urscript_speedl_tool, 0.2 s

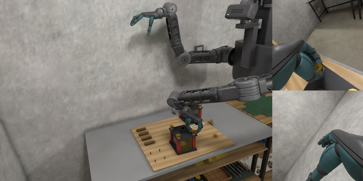R 16 121 1233, -58 81 -13, -78 -59 -19, 96, tips 15 -12 123, 21 106 124, 4 106 125, -13 107 122. L 263 684 927, 0 100 1, -97 0 26, 17, tips 13 -31 124, 24 -63 125, 7 -64 126, -10 -43 56. Base. Camera 830, -4 39 92, 99 10 0

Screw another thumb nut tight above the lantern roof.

speedl(in_tool([0.000, 0.000, 0.000, 0.00, 0.00, 0.00]), a=5) # right
rq_move(0) # right
set_thumb([0.000, 0.000, 0.000]) # right
set_index([0.000, 0.000, 0.000]) # right
set_middle([0.000, 0.000, 0.000]) # right
set_ring([0.000, 0.000, 0.000]) # right
speedl(in_tool([-0.001, -0.004, -0.001, 0.01, 0.02, 0.01]), a=5) # left
rq_move(201) # left
set_thumb([-0.001, 0.042, 0.006]) # left
set_index([0.004, -0.035, 0.004]) # left
set_middle([-0.002, -0.036, 0.006]) # left
set_ring([0.000, 0.000, 0.000]) # left
set_base([0.000, 0.000, 0.00])
